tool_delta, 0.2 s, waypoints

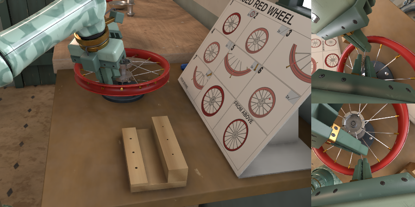R -107 331 666, 11 94 33, 95 0 -32, 2. L -95 326 699, 38 68 -62, -64 68 36, 10. Base. Camera 406, 2 50 87, 100 -3 0

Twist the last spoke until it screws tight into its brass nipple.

R499500500500500500498 L499500501481499487500 B500500500
